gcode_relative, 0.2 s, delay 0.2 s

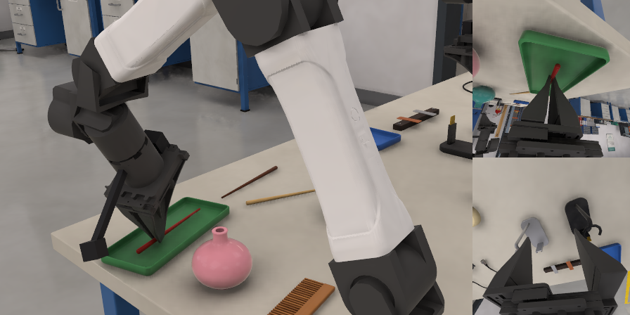R 398 -295 916, -4 -2 -100, -2 100 -2, 75. L 437 382 819, 26 -47 -84, 88 48 0, 4. Camera -254 651 1206, 81 -47 -36, -52 -85 -5

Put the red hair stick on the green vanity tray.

T2 G91 G1 X0.0 Y-0.8 Z-0.2 A0.1 B0.1 C-0.1 S21.3
